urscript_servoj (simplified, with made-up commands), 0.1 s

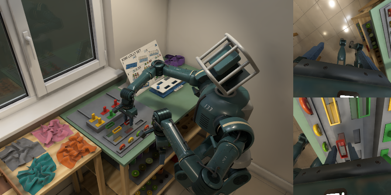R joints 90 38 -96 90 -90 84 8, 504 -177 86, 0 0 -100, 70 -71 0, 34. L joints 105 54 -81 120 109 -104 69, 362 206 249, 0 0 -100, 0 -100 0, 110. Torso joints 369. Base. Camera 485 976 1136, -6 -80 -60, -100 7 0
right: servoj([1.5748, 0.6582, -1.6711, 1.5761, -1.5638, 1.4701, 0.1388])
right: rq_move(176)
left: servoj([1.8389, 0.9457, -1.4133, 2.0921, 1.9015, -1.8107, 1.2003])
left: rq_move(0)
set_torso([0.369])
set_base([0.000, 0.000, 0.0000])

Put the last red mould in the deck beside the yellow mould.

right: rq_move(254)
set_base([0.000, 0.000, 0.0001])
